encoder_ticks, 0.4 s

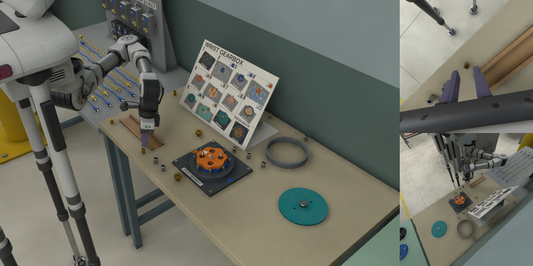R joints -30 91 85 145 74 93 95, 413 -168 62, -16 11 -98, 51 86 1, 26. Torso joints 627. Base. Camera -139 -1209 998, 49 62 -62, 78 -63 -2
1708,3086,3018,3695,2893,3109,3127,26,627,0,0,2048

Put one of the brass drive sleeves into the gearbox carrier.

1699,3079,3028,3702,2899,3106,3133,26,627,0,0,2048
